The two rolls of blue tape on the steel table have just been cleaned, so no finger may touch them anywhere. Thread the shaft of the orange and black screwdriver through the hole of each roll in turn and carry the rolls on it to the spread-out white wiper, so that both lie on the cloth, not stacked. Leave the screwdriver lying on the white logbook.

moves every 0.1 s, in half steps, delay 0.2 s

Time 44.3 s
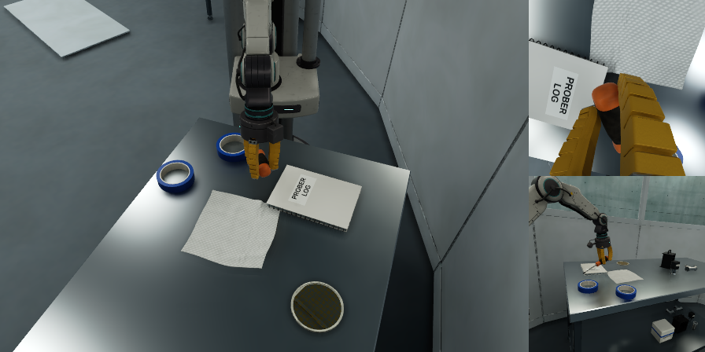C547 R495673419500597477401496484041e495594495

R434474521482524498500
R435474519484524499500
R433474518484524499500
R425470527481528500500
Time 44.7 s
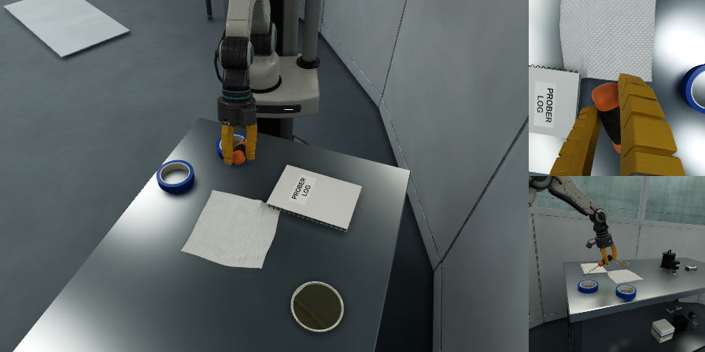C547 R481668424496593464400497503041e490586505

R422470535479530499500
R439484532482524498500
R459504523488516500500
R478508512
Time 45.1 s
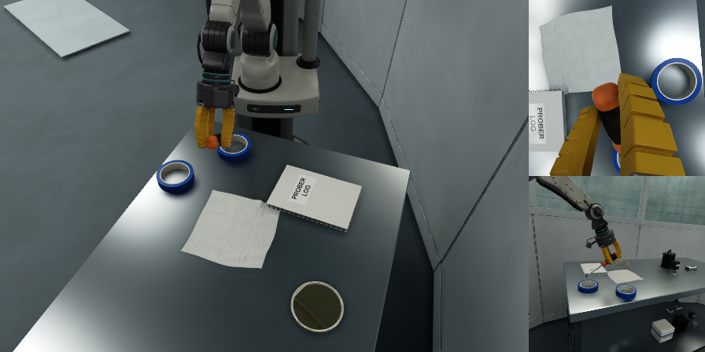C547 R466662430489587452403500523041e487581516

R492504505
hold
R498500499500500500500
hold
